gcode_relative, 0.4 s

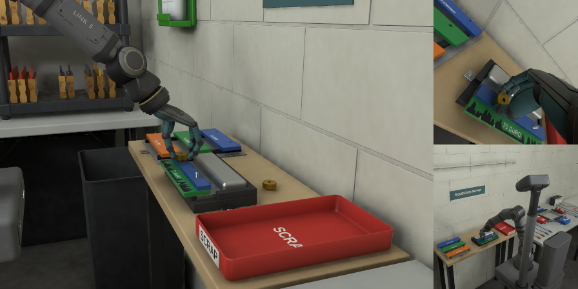R 495 45 61, -1 0 -100, 99 -16 -1, 19, tips 13 24 104, 20 54 105, 6 56 105. Base. Camera 245 -834 342, 34 90 -27, 94 -35 0

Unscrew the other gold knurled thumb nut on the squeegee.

G91 G1 X-0.2 Y-0.5 Z-0.1 A-0.1 B-0.1 C21.4 S3.8
